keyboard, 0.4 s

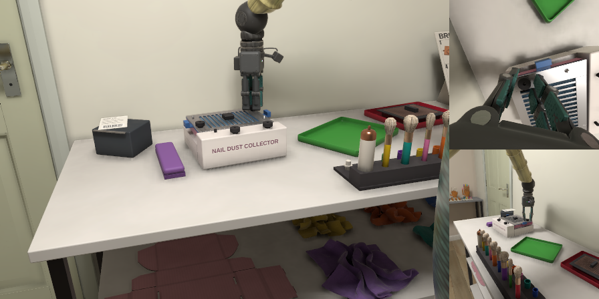R 69 280 1075, 0 100 0, -25 0 -97, 32. Base. Camera 387, -2 37 93, 100 4 0

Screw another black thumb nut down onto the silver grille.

> r1 w1 q44
